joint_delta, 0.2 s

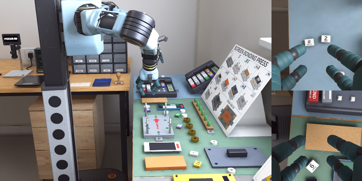R joints 93 61 -122 134 76 -47 75, 319 -115 70, 1 38 -93, 100 -4 -1, 31, tips 19 -24 131, 19 23 131, -19 24 131, -19 -23 131. L joints 96 76 -112 120 -110 61 -47, 459 298 111, 30 -4 -95, -13 -99 0, 30, tips 19 23 131, 19 -23 131, -19 -24 131, -19 23 131. Torso joints 716. Base. Camera 110 -1344 501, 12 94 -33, 99 -13 -2

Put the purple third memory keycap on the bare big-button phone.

R495608457508484477377500i500500500m500500500r500500500 L500499500499500501500501t500499500i500500500m500500500r500500500 B500500500
